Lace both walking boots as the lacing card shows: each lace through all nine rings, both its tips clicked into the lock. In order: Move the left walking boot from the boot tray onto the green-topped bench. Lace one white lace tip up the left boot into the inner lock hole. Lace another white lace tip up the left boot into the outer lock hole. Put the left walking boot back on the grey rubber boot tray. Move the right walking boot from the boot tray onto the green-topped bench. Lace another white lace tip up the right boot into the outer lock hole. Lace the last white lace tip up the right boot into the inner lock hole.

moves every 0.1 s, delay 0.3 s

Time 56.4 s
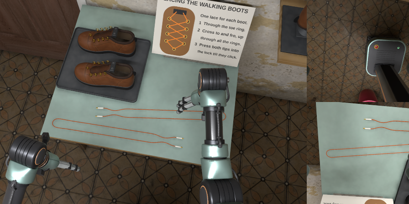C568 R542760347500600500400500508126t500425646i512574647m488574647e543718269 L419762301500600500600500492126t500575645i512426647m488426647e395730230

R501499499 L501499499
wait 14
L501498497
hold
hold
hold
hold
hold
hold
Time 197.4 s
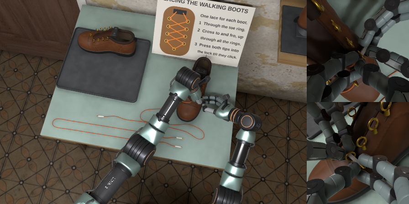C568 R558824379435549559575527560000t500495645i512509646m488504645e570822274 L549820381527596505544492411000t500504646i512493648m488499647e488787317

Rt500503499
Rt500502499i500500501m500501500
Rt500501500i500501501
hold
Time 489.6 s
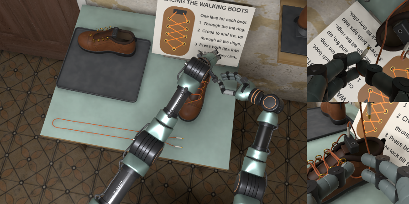C568 R574801395433537564567493574009t500487645i512513647m488512646e586790284 L561784410535571562418555483000t500507645i512495647m488496646e496774314

R498498497 L495513494502498501500
L497509495
L498505497t500496498i500505498m500503499
Li500504498m500502499
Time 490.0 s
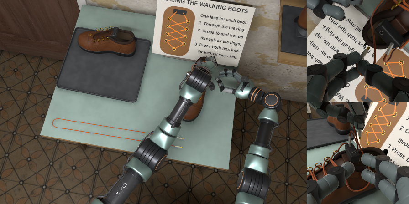C568 R573800396429531564565492576009t500487645i512513647m488512646e587787284 L559790408530569565415551486000t500507645i512495647m488496646e498785312

hold
Lt500496499
hold
hold
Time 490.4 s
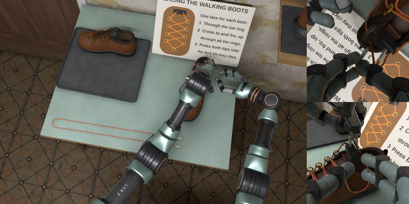C568 R573800396430532564565492576009t500487645i512513647m488512646e587787284 L558793407529569567415550485000t500507645i512495647m488496646e499789310

hold
R499499496
hold
hold
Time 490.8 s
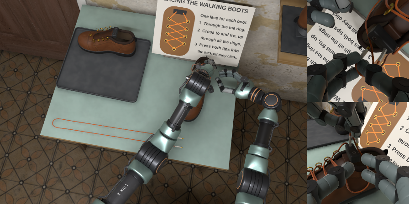C568 R573800396430532564565492576009t500487645i512513647m488512646e587787284 L558793407529569567415550485000t500507646i512495647m488495646e498789311

hold
R498498497 L499500498497500499500
L499501498494499499500
L498501499491499498500
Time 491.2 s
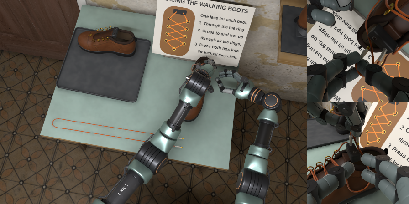C568 R573801396430532563565492576009t500487645i512513647m488512646e587789284 L558793407529569566415550485000t500507646i512495647m488495646e498789311

L498501498490499498500
L498500498492499498500
hold
hold
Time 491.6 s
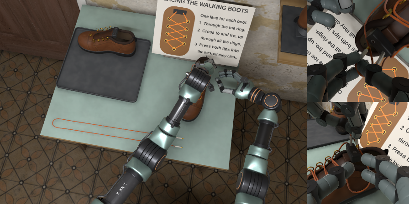C568 R573801396430532564565492576009t500487645i512513647m488512646e586789284 L558794407530575559416550479000t500507646i512495647m488495646e497782313

hold
L498499498499500500500
hold
L498499498
L499500498
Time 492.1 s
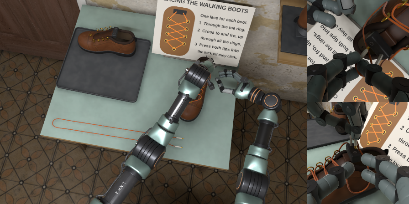C568 R573801396430532564565492576009t500487645i512513647m488512646e586789284 L558794406530577556416550476000t500507646i512495647m488495646e496779314

L499501498500501500500
L499501498
L498503498
L499503499
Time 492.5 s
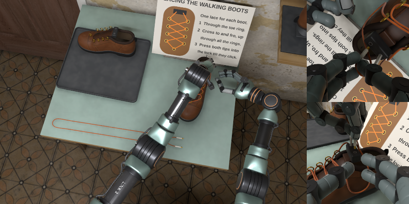C568 R573801396430532564565492576009t500487645i512513647m488512646e586789284 L558795406530578555416549476000t500507646i512495647m488495646e496779314

L499503499
L499502498
hold
Lm500503499
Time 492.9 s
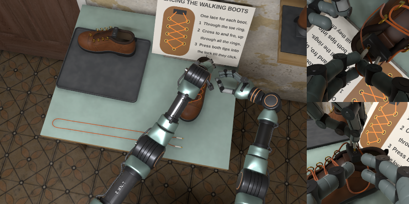C568 R573801396430532564565492576009t500487645i512513647m488512646e586789284 L558796406530578555416549476000t500507646i512495647m488495646e496779314

hold
hold
Lt500496498i500505498m500504499
Lt500495498
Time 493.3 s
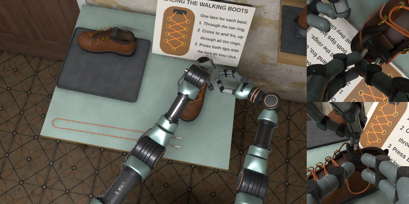C568 R573801396430532564565492576009t500487645i512513647m488512646e586789284 L558797406530578555416549476000t500507646i512496647m488495647e496780314

Lm500505498
Li500506498
hold
L499501499
L499502499
L498503499
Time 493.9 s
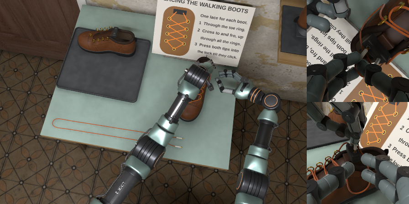C568 R573801396430532564565492576009t500487645i512513647m488512646e586789284 L558797406530578555416549476000t500506645i512496647m488496647e496780314

L498505499
L498506499
L498506499
R499499498 L498504499t500495497i500506497m500505498
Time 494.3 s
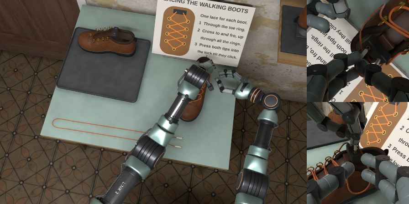C568 R573800396430532564565492576009t500487645i512513647m488512646e586789284 L558797406530578555416550477000t500506645i512496647m488496647e496781314

L498505498t500494497m500506498
L498506499t500494497i500507497
L498505499t500494497i500508496m500507497
L498506499499500501500t500494497i500509496m500508497
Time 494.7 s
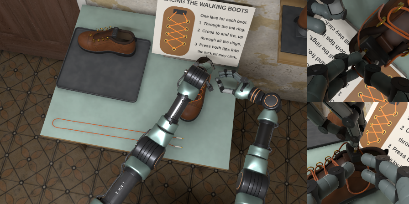C568 R573801396430532564565492576009t500487645i512513647m488512646e586789284 L558799406531577555416550477000t500504644i512497647m488496646e496783314

L498506499t500494497m500508496
L498506499t500494497i500510495m500508496
L497507500t500494497i500511495m500508496
Lt500493497i500512494m500509496
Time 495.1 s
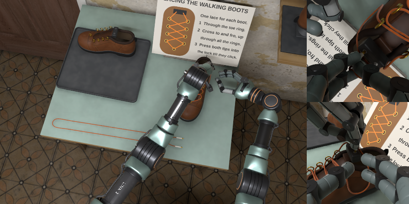C568 R573801396430532564565492576009t500487645i512513647m488512646e586789284 L558800406530578555416549477000t500501643i512496647m488497646e496783314

Li500513494
Lt500493496m500510495
Lt500492496i500514493
hold
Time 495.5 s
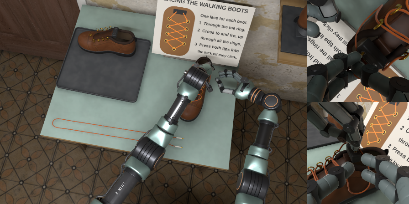C568 R573800396430532564565491576009t500487645i512513647m488512646e586789284 L557800406530578555416549477000t500500642i512496648m488498646e496783314

Lt500491495i500516492m500511494
hold
Lt500490494i500517491m500513494
hold
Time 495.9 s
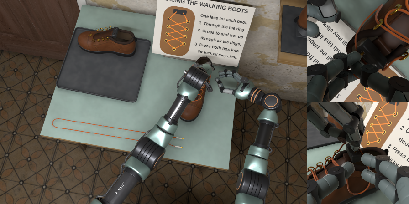C568 R573800396430532564565491576009t500487645i512513647m488512646e586789284 L557801406530578555416549477000t500499642i512495648m488498645e496783314

L498505499t500488493i500518490m500513493
L498506499
Lt500487492i500519489m500514492
L498506500
